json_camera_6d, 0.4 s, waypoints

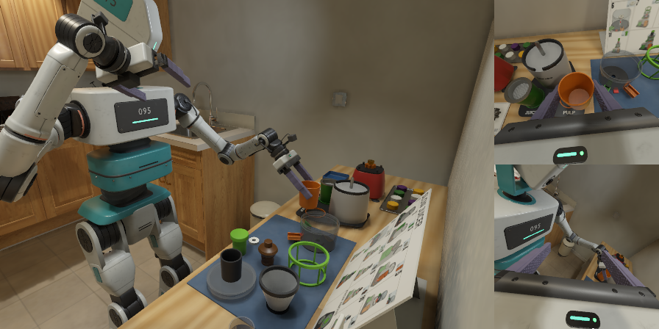R -227 -205 732, 28 10 95, 94 -22 -25, 128. L 238 99 996, 62 78 -12, -50 28 -82, 74. Base. Camera 531, 1 -95 -33
{"right": {"position": [-0.227, -0.205, 0.732], "rotation": [-0.180, -0.971, 0.156, 0.943, -0.215, -0.253], "gripper": 0.128}, "left": {"position": [0.238, 0.099, 0.996], "rotation": [0.603, -0.566, -0.563, -0.503, 0.278, -0.818], "gripper": 0.074}, "base": [0.000, 0.000, 0.000]}

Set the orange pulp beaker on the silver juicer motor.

{"right": {"position": [-0.227, -0.205, 0.732], "rotation": [-0.180, -0.971, 0.155, 0.943, -0.215, -0.252], "gripper": 0.128}, "left": {"position": [0.274, 0.111, 1.021], "rotation": [0.633, -0.595, -0.495, -0.400, 0.297, -0.867], "gripper": 0.069}, "base": [0.000, 0.000, 0.000]}
